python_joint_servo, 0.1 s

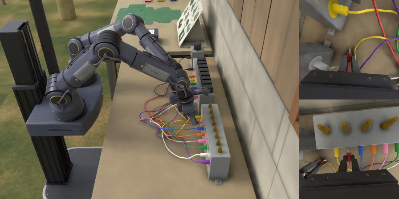R joints -5 47 -12 75 -15 42 5, 634 -246 878, 27 0 -96, 0 -100 0, 12. L joints -21 71 13 62 -40 43 -25, 611 -108 818, 27 -19 -94, -94 -28 -21, 12. Torso joints 482. Base. Camera 509 -1261 1741, -5 81 -59, 100 3 -4
right.servo_j([-0.085, 0.813, -0.208, 1.313, -0.264, 0.740, 0.084])
right.gripper.move(0.012)
left.servo_j([-0.363, 1.232, 0.220, 1.089, -0.695, 0.751, -0.439])
left.gripper.move(0.012)
torso.move(0.482)
base.move(0.000, 0.000, 0.000)

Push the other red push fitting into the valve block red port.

right.servo_j([-0.079, 0.838, -0.203, 1.267, -0.259, 0.758, 0.079])
right.gripper.move(0.000)
left.gripper.move(0.000)
